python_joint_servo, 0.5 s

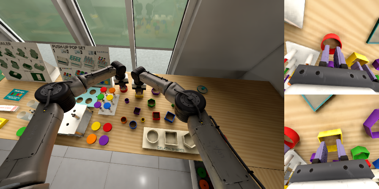R joints 83 -8 -105 41 96 -75 48, 633 65 46, 0 0 -100, 2 -100 0, 28. L joints 82 25 -98 61 89 -77 52, 662 195 54, 0 0 -100, 26 -97 0, 17. Torso joints 313. Base. Camera 229 7 629, 54 5 -84, 10 -100 0
right.servo_j([1.446, -0.134, -1.829, 0.721, 1.676, -1.316, 0.833])
right.gripper.move(0.028)
left.servo_j([1.439, 0.428, -1.709, 1.068, 1.555, -1.343, 0.910])
left.gripper.move(0.017)
torso.move(0.313)
base.move(0.000, 0.000, 0.000)

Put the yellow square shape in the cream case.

right.servo_j([1.436, -0.144, -1.873, 0.706, 1.701, -1.280, 0.827])
right.gripper.move(0.041)
left.servo_j([1.441, 0.429, -1.709, 1.069, 1.555, -1.344, 0.910])
torso.move(0.312)
